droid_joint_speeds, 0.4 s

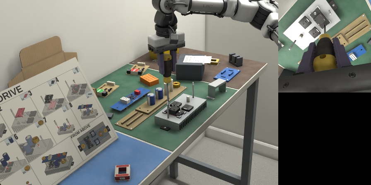R joints 25 107 -73 102 -69 102 -94, 645 230 197, 0 0 -100, 7 100 0, 31. Torso joints 615. Base. Camera -306 831 697, 79 -41 -46, -49 -87 -7

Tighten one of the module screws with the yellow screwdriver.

[0.04, 0.19, -0.15, 0.00, 0.15, -0.19, 1.88, 0.80, 0.002, 0.000, 0.000, 0.000]
